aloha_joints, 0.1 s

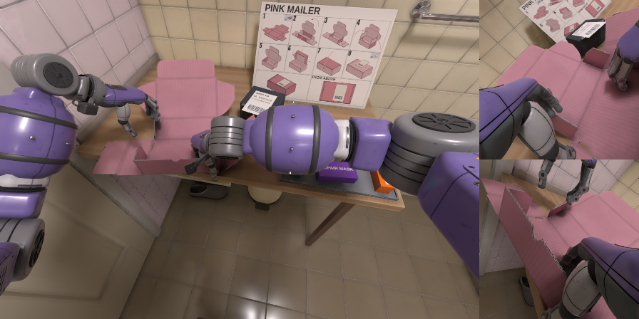R joints 100 11 -98 95 38 -56 59, 485 144 834, 3 3 -100, 76 64 4, 70, tips 15 4 124, 21 91 125, 4 87 124, -13 82 121. L joints 52 38 2 100 54 -86 -19, 541 321 911, 4 1 -100, -89 46 -4, 58, tips 15 -10 124, 21 -83 125, 4 -83 125, -12 -84 122. Torso joints 412. Base. Head 7 53. Camera 165 9 1285, 60 7 -79, 12 -99 0
[0.899, 0.665, 0.040, 1.748, 0.936, -1.502, -0.337, 0.61, 0.015, -0.010, 0.124, 0.021, -0.083, 0.125, 0.004, -0.083, 0.125, -0.012, -0.084, 0.122, 1.752, 0.185, -1.704, 1.652, 0.671, -0.982, 1.037, 0.73, 0.015, 0.004, 0.124, 0.021, 0.091, 0.125, 0.004, 0.087, 0.124, -0.013, 0.082, 0.121, 0.412, 0.000, 0.000, 0.000, 0.122, 0.918]

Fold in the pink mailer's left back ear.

[0.982, 0.690, 0.005, 1.627, 1.050, -1.530, -0.521, 0.60, 0.016, -0.010, 0.124, 0.021, -0.083, 0.125, 0.004, -0.084, 0.125, -0.012, -0.084, 0.122, 1.748, 0.173, -1.717, 1.621, 0.713, -0.981, 1.011, 0.70, 0.015, 0.005, 0.124, 0.021, 0.087, 0.125, 0.004, 0.086, 0.125, -0.013, 0.082, 0.121, 0.412, 0.000, 0.000, 0.000, 0.122, 0.918]
